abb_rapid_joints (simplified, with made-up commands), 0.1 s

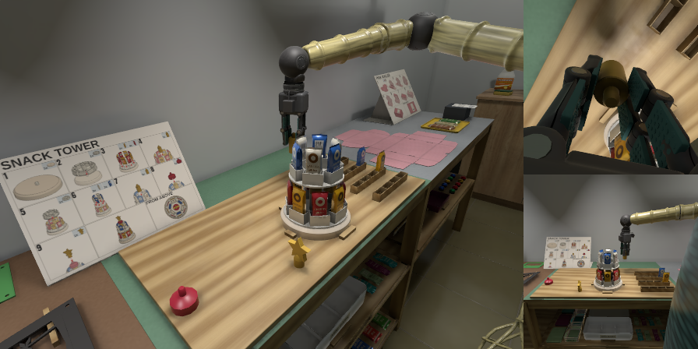R joints 113 57 63 95 -78 -81 -36, 778 -398 963, 1 0 -100, -95 33 -1, 29. Torso joints 601. Base. Camera 734 480 1246, 16 -89 -42, -99 -15 -5
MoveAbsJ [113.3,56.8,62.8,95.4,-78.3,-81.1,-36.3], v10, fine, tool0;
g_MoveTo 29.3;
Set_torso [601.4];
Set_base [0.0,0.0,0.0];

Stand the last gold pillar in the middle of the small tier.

MoveAbsJ [117.0,54.5,64.6,98.6,-75.4,-84.8,-31.1], v500, fine, tool0;
g_MoveTo 16.4;
